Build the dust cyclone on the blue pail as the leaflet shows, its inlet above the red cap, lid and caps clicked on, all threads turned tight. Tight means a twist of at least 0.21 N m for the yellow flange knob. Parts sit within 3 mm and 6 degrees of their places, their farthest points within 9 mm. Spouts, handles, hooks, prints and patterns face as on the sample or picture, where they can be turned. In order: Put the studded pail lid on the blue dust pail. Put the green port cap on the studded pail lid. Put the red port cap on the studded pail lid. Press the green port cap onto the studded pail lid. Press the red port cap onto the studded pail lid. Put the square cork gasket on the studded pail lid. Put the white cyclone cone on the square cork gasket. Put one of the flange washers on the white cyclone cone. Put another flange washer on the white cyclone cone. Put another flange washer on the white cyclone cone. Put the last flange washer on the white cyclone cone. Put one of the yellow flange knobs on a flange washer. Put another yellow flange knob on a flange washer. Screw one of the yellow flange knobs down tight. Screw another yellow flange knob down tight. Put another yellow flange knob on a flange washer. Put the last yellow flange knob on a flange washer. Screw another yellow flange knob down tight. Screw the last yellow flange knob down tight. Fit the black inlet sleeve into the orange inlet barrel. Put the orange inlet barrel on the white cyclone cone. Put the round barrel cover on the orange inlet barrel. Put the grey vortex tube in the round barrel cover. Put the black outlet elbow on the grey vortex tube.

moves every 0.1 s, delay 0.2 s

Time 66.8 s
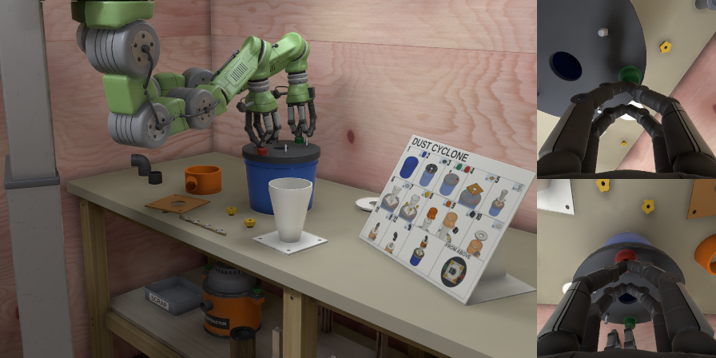C516 R496602697510599512422500563000t518496646i518506646m482505647r482494647e451568628 L526602728513599496549497587000t518504646i518493646m482494646r482506646e450563703

L498496497
hold
hold
hold
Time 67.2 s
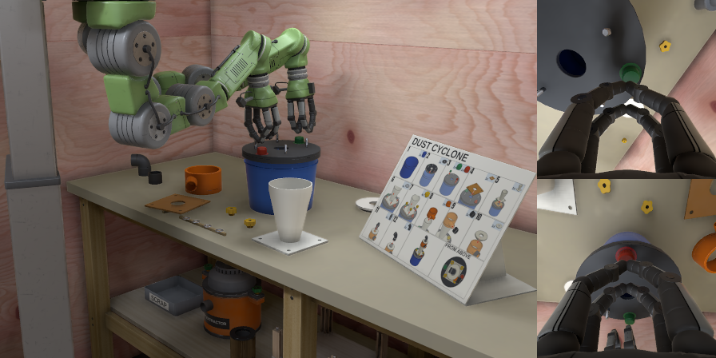C516 R495599696510599512422500563000t518495646i518506646m482505647r482494647e450566628 L526599728513599495548498587000t518504646i518493646m482494646r482506646e450561703

hold
R500500498t500504499i500494498m500494498r500506498 L499500499t500497499i500505499m500505499r500496499
R500500498t500503499i500495498m500495498r500505498 Lt500498499m500504499r500497499
Ri500495498 Li500505498m500504498r500497498
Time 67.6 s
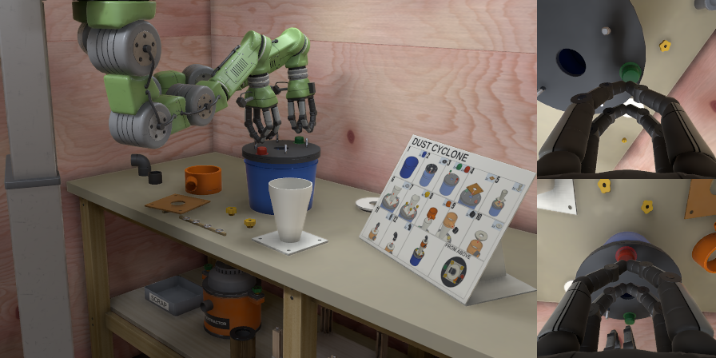C516 R496599696510599512422500563000t518495647i518507647m482506647r482494647e451566628 L526599728513599495548498587000t518504647i518492647m482494646r482506647e450561703

Rt500503498 Lr500496498
Ri500495498r500505497
Rt500503498m500495497 Lt500498498i500504498m500503498r500497498
R499500499 Lt500513503i500490503m500489503r500511503
Rr500505498 Lt500544506i500463506m500465507r500541506
Lt500575495i500430498m500428497r500575496
Ri500496498 Lt500576482i500422485m500416482r500582482
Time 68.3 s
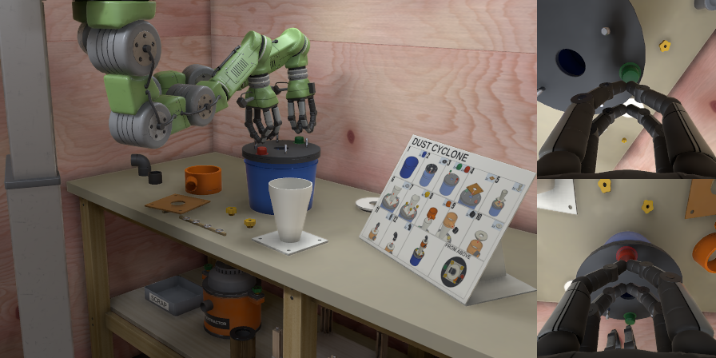C516 R496599697510599512422500563000t518494646i518507647m482506646r482493646e451566628 L526599728513599495548498587000t518507647i518492647m482492646r482508646e450561703

Rr500504498 Lt500551478i500444481r500558478
Rt500503499m500496498 Lt500526483i500470484m500467482r500529482
Lt500511491i500483488m500487490r500511491
Li500491492m500495495r500509492
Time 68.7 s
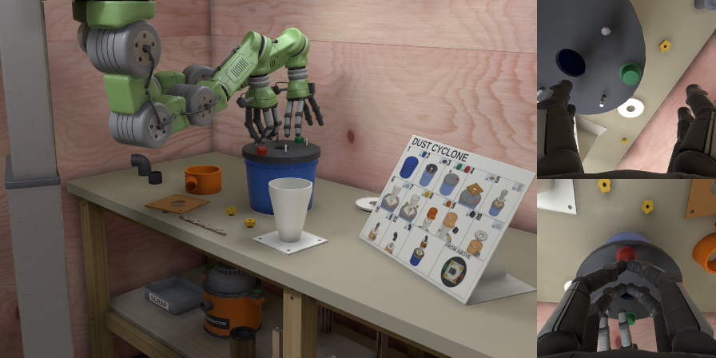C516 R496599697510599512422500563000t518494646i518507646m482506646r482493646e451566628 L526599728513599495548498587126t518591636i518414641m482410639r482592638e450561703

Lt500504495i500495495r500507493
Rt500502498 Lt500502498r500503497
Lt500500499r500499500
R499499498
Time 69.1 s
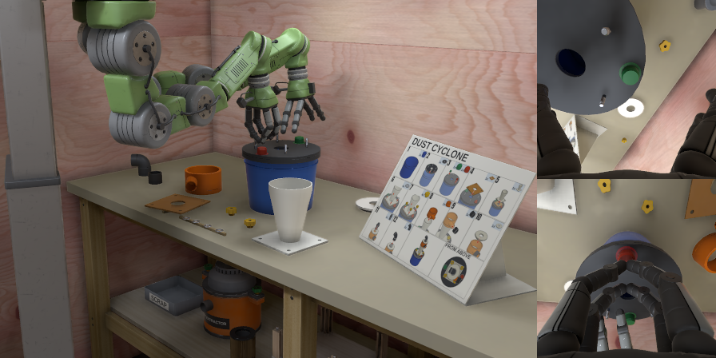C516 R496599697510599512422500563000t518494646i518507646m482506646r482493646e451566628 L526599728513599495548498587126t518601628i518399629m482398629r482603628e450561703

R499497497 Lt500499500
R498495496t500500501i500500499m500499500r500501500
R497495495t500479505i500521505m500521505r500479505
R496497492500499500500t500457505i500550504m500551504r500450504
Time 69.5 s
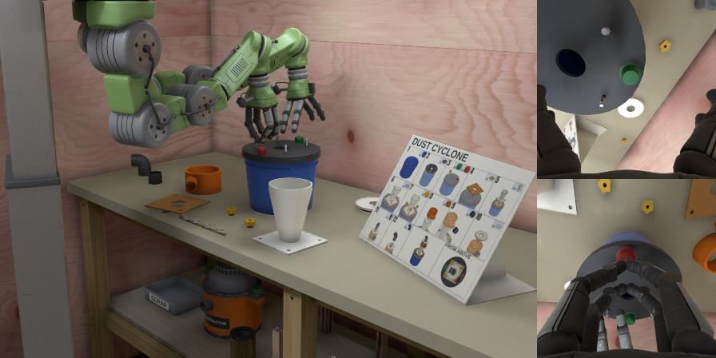C516 R496599696510599512422500563000t518494646i518506646m482506646r482493646e451566628 L526599728513599495548498587126t518601627i518398629m482397628r482602629e450561703

R495501488500498500500t500441500i500560500m500559500r500440500
R493505485500498499500t500456496i500546496m500547496r500454496
R492508483500498500500t500476495i500524495m500524495
R492510482500498500500i500508497m500509497r500492497
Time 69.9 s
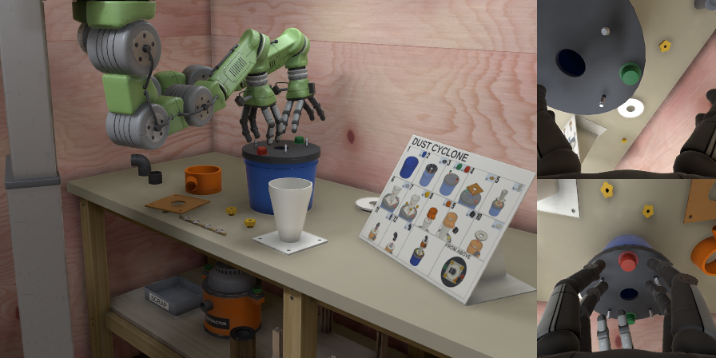C516 R494598693510599512421500562077t518454652i518547652m482546652r482453652e449566626 L526599728513599495548498587126t518601627i518398629m482397628r482602629e450561703

R491512480499498500500
R491514479499498500500r500500499
R491514480500497500500
R492513482500497500500t500501500
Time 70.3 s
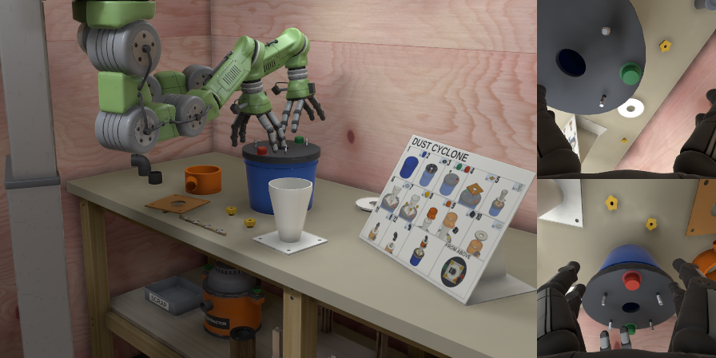C516 R490603685510599512419501559124t518430647i518570647m482570647r482430647e444573617 L526599728513599495548498587126t518601627i518398629m482397628r482602629e450561703

R492512483499498500500i500499500m500499500r500501500
R493511485499499500500
R494508489499499500500
R495506492500499500500
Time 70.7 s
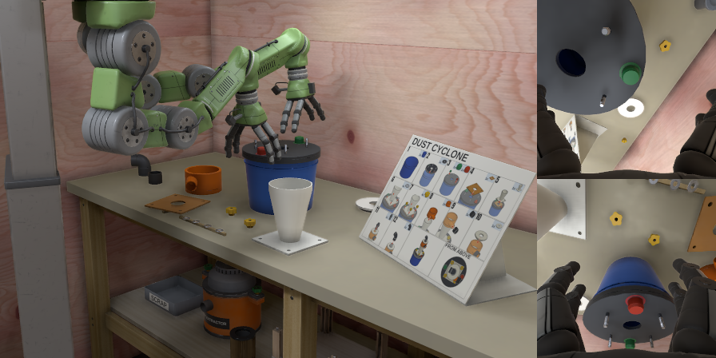C516 R487609677510599512417501556123t518430647i518569647m482569647r482431647e440578610 L526599728513599495548498587126t518601627i518398629m482397628r482602629e450561703

R496505493500499500500
R497504494
hold
hold
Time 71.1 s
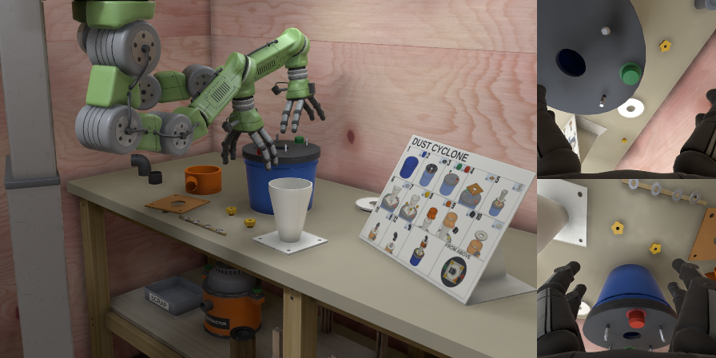C516 R486612674510599512416501555122t518430647i518569647m482569647r482431647e438579607 L526599728513599495548498587126t518601627i518398629m482397628r482602629e450561703

hold
hold
hold
R499499499
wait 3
R499496499 L499496499
R499490499e501496502 L499490499e502492500
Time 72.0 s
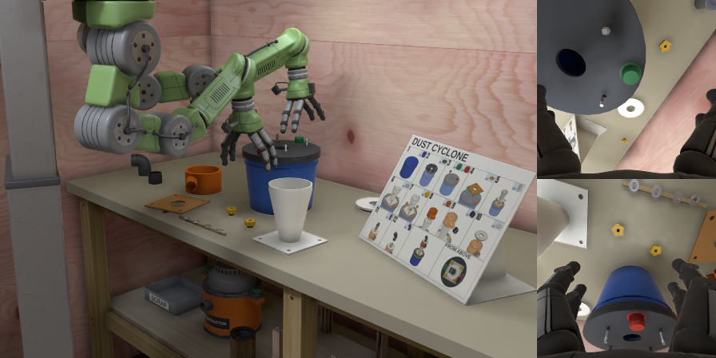C516 R485612674510599512416501555122t518430647i518569647m482569647r482431647e438579608 L526599728513599495548498587126t518601627i518398629m482397628r482602629e450561703

R499485499e501491502 L499484499e502487501
R499484499e501488501 L499484499e502486500
R499487499e500488501 L499487499e502487500
R499488499e500488501 L499488499e501488500
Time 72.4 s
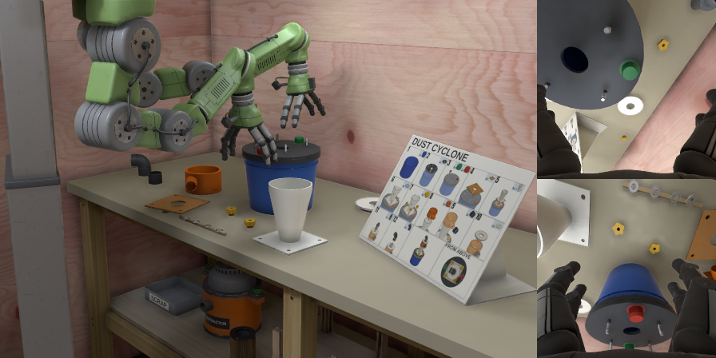C516 R485606674510599512416501555122t518430647i518569647m482569647r482431647e439576608 L526594728513599495548498587126t518601627i518398629m482397628r482602629e450557703

R499487499e500488501 L499487499e501487500
R499487499e500488501 L499487499e501487500
R499487500e500488501 L499487499e501488500
R499488499e500489501 L499488499e501489500
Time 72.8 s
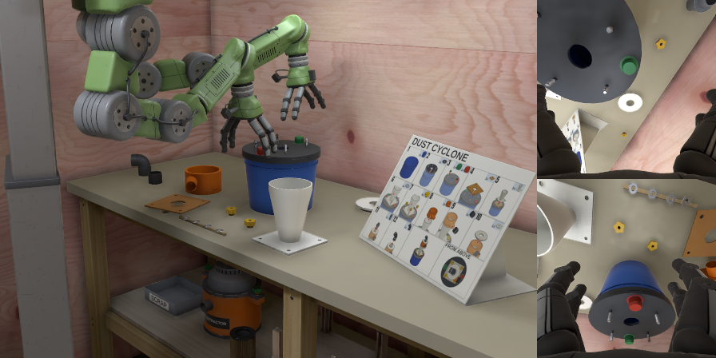C516 R485601674510599512416501555122t518430647i518569647m482569647r482431647e439570608 L526589728513599495548498587126t518601627i518398629m482397628r482602629e450551703

R499490499e500490500 L499489499e501489500
R500489499e500489500 L499488499e501488500
R500487499e501488501 L499486499e501487500
R499487499e500489501 L498487499e501488500
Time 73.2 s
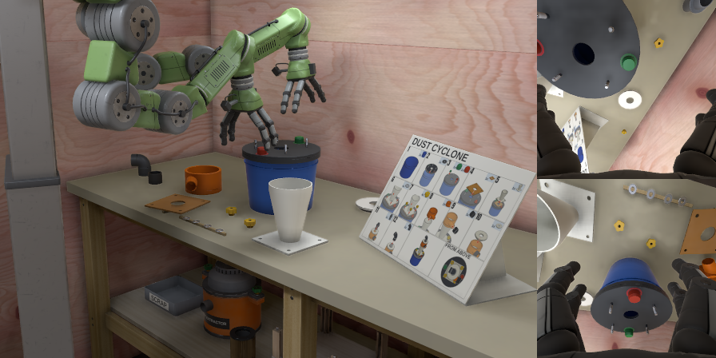C516 R485597674510599512416501555122t518430647i518569647m482569647r482431647e439567608 L526584728513599495548498587126t518601627i518398629m482397628r482602629e450548703

R499488499e500489500 L498488498e501489500
R499488499e500488500 L499488498e501488500
R499487499e500488500 L499487499e502487500
R499488499e500489501 L499487499e502488500
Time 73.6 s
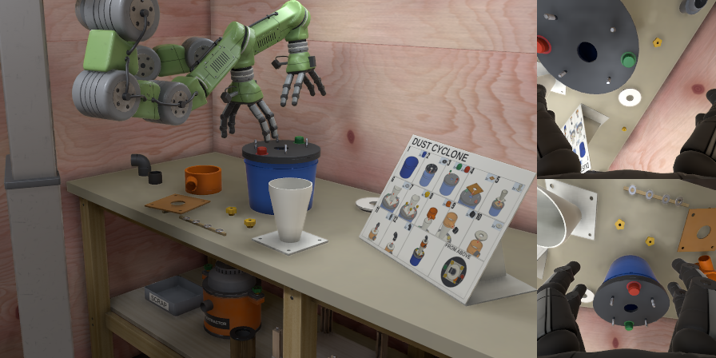C516 R485592674510599512416501555122t518430647i518569647m482569647r482431647e439561608 L526579728513599495548498587126t518601627i518398629m482397628r482602629e450543703

R499488499e501490501 L499488499e502489500
R499489499e501490501 L499489499e501489500
R499489499e500489500 L499489499e501489500
R499489499e500489500 L499488499e501489500
